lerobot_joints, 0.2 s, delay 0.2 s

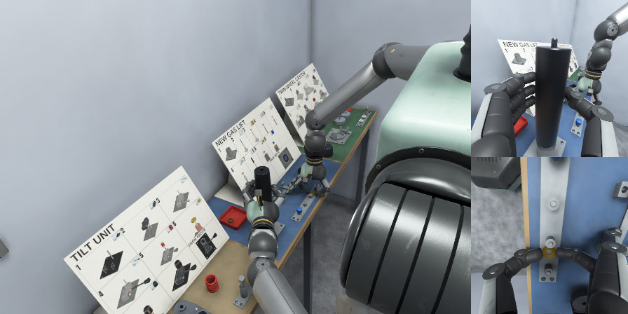R joints 74 59 -118 84 -45 -1 106, 452 -426 4, 0 7 -100, 99 15 1, 17, tips 0 -19 128, 23 92 138, 0 16 130, -23 97 134. L joints 2 5 -34 90 -25 3 94, 506 -175 196, 51 -86 0, -86 -51 0, 42, tips 0 31 144, 23 -28 146, 0 -29 146, -23 -28 146. Torso joints 824. Base. Camera 71 464 828, 53 -65 -54, -81 -57 -12
{"right_j1.pos": 73.6, "right_j2.pos": 59.4, "right_j3.pos": -118.4, "right_j4.pos": 84.2, "right_j5.pos": -45.3, "right_j6.pos": -0.8, "right_j7.pos": 106.4, "right_grip.pos": 13, "right_thumb_x.pos": 0.0, "right_thumb_y.pos": -18.7, "right_thumb_z.pos": 128.2, "right_index_x.pos": 23.0, "right_index_y.pos": 92.5, "right_index_z.pos": 137.5, "right_middle_x.pos": 0.0, "right_middle_y.pos": 15.9, "right_middle_z.pos": 129.9, "right_ring_x.pos": -23.0, "right_ring_y.pos": 96.6, "right_ring_z.pos": 134.2, "left_j1.pos": 2.4, "left_j2.pos": 4.9, "left_j3.pos": -34.1, "left_j4.pos": 90.3, "left_j5.pos": -25.1, "left_j6.pos": 3.0, "left_j7.pos": 94.5, "left_grip.pos": 34, "left_thumb_x.pos": 0.0, "left_thumb_y.pos": 31.4, "left_thumb_z.pos": 144.4, "left_index_x.pos": 23.0, "left_index_y.pos": -28.4, "left_index_z.pos": 145.9, "left_middle_x.pos": 0.0, "left_middle_y.pos": -28.7, "left_middle_z.pos": 146.4, "left_ring_x.pos": -23.0, "left_ring_y.pos": -28.5, "left_ring_z.pos": 145.8, "t1.pos": 824.3, "forward.pos": 0.0, "left.pos": 0.0, "turn_left.pos": 0.0}

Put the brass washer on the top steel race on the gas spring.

{"right_j1.pos": 74.0, "right_j2.pos": 59.8, "right_j3.pos": -118.2, "right_j4.pos": 84.9, "right_j5.pos": -45.9, "right_j6.pos": -0.9, "right_j7.pos": 106.4, "right_grip.pos": 2, "right_thumb_x.pos": 0.0, "right_thumb_y.pos": -15.5, "right_thumb_z.pos": 127.4, "right_index_x.pos": 23.0, "right_index_y.pos": 91.6, "right_index_z.pos": 137.5, "right_middle_x.pos": 0.0, "right_middle_y.pos": 11.5, "right_middle_z.pos": 128.1, "right_ring_x.pos": -23.0, "right_ring_y.pos": 91.8, "right_ring_z.pos": 138.1, "left_j1.pos": 2.4, "left_j2.pos": 5.0, "left_j3.pos": -34.1, "left_j4.pos": 90.3, "left_j5.pos": -25.0, "left_j6.pos": 3.0, "left_j7.pos": 94.4, "left_grip.pos": 22, "left_thumb_x.pos": 0.0, "left_thumb_y.pos": -9.2, "left_thumb_z.pos": 126.6, "left_index_x.pos": 23.0, "left_index_y.pos": -3.4, "left_index_z.pos": 137.8, "left_middle_x.pos": 0.0, "left_middle_y.pos": -5.3, "left_middle_z.pos": 139.4, "left_ring_x.pos": -23.0, "left_ring_y.pos": -3.1, "left_ring_z.pos": 137.1, "t1.pos": 824.1, "forward.pos": 0.0, "left.pos": -0.1, "turn_left.pos": 0.0}
